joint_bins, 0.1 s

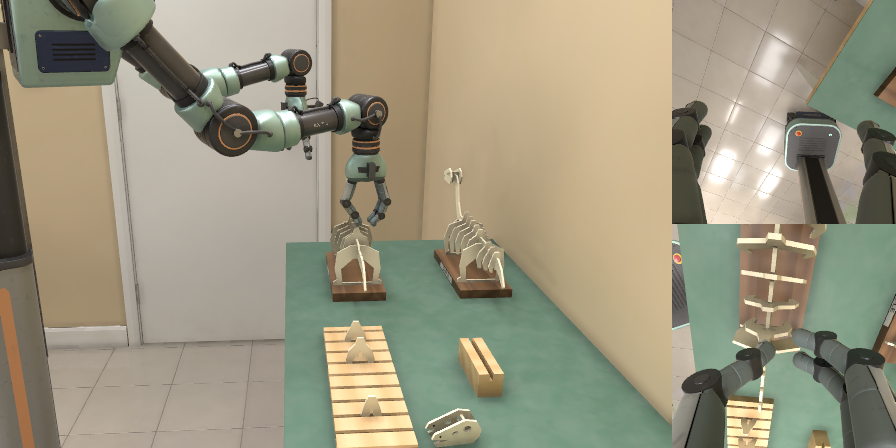R joints 36 -7 61 -5 -95 18, 605 -174 165, 2 1 -100, 97 -25 2, 15, tips 0 -16 146, 12 15 147, -12 15 146. L joints 47 2 56 1 -103 89, 643 252 242, 0 0 -100, 0 -100 0, 126, tips 0 75 145, 12 -74 147, -12 -74 147. Torso joints 887. Base. Camera -89 -1280 568, 47 83 -30, 87 -49 1

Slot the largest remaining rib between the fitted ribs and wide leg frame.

128 128 125 128 130 133 30 128 128 128 128 128 128 128 128 128 128 128 128 128 128 128 255 128 128 128 128 128 128 128 128 128 128 128 128 128
